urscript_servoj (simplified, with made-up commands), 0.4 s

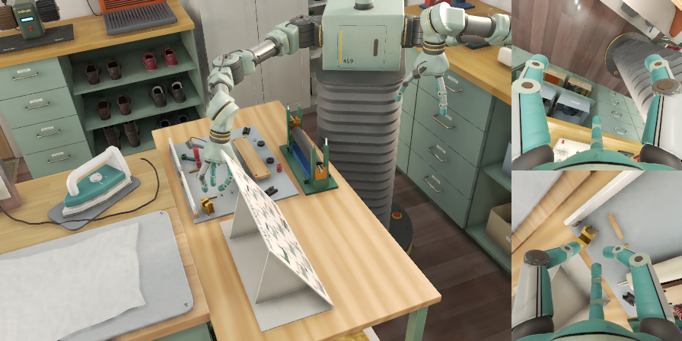R joints 87 38 -84 56 -138 99 21, 680 -394 987, 23 -17 -96, -82 51 -28, 33, tips 0 -36 146, 17 9 147, -17 9 147. L joints 109 47 -81 117 -115 130 -62, 401 210 1154, 0 0 -100, 0 -100 0, 142, tips 0 82 147, 71 -41 147, -71 -41 147. Torso joints 400. Base. Camera 1751 65 1875, -77 -23 -59, -23 97 -9
right: servoj([1.5179, 0.6559, -1.4731, 0.9858, -2.4068, 1.7233, 0.3703])
right: rq_move(195)
right: set_thumb([0.000, -0.036, 0.146])
right: set_index([0.017, 0.009, 0.147])
right: set_middle([-0.017, 0.009, 0.147])
left: servoj([1.9001, 0.8128, -1.4160, 2.0499, -2.0005, 2.2680, -1.0869])
left: rq_move(0)
left: set_thumb([0.000, 0.082, 0.147])
left: set_index([0.071, -0.041, 0.147])
left: set_middle([-0.071, -0.041, 0.147])
set_torso([0.400])
set_base([0.000, 0.000, 0.0000])

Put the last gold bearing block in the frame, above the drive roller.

right: servoj([1.4939, 0.5795, -1.4455, 0.7941, -2.4032, 1.6421, 0.3645])
right: set_thumb([0.000, -0.036, 0.147])
right: set_middle([-0.017, 0.009, 0.146])
left: servoj([1.9002, 0.8131, -1.4153, 2.0508, -1.9997, 2.2682, -1.0862])
set_base([0.000, 0.000, 0.0005])
